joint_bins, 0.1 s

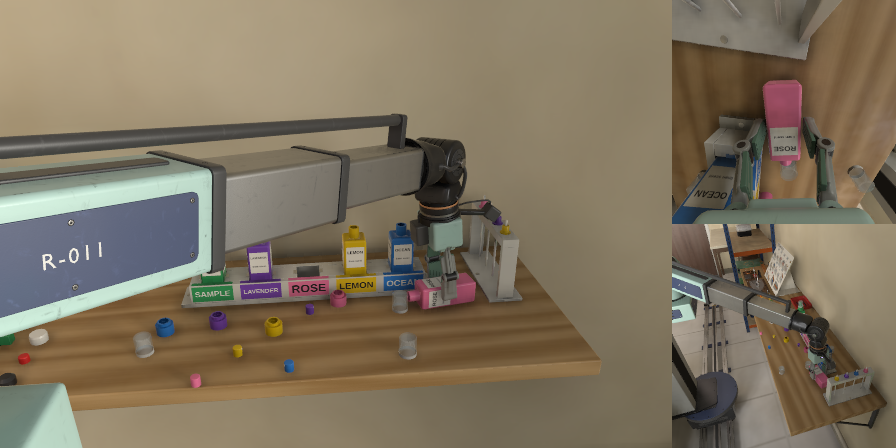R joints 42 81 170 170 -3 -77 39, 640 -546 36, 1 -8 -100, -98 -17 0, 48. Torso joints 702. Camera -198 -315 530, 91 -5 -40, -7 -100 -3

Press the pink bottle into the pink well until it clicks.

128 128 128 128 128 128 128 128 128
